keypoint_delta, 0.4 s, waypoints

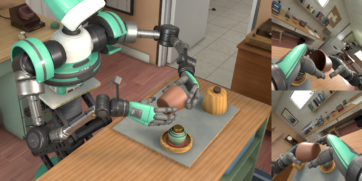R 120 792 1104, 71 24 66, 68 0 -73, 90, tips 15 -5 125, 21 97 127, 4 102 126, -12 102 122, -27 97 106. L 175 785 1153, -66 22 -72, -73 0 68, 93, tips 15 8 124, 22 -102 125, 3 -97 126, -13 -94 122, -28 -95 107. Base. Camera 1877, 2 55 83, 100 -3 0

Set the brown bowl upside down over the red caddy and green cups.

R519498518518499481483499518t500514502i500497500m500497500r500495500l499500500 L500500500512499490490499510t503461502i496518503m502514499r501505500l500500500 B500500500
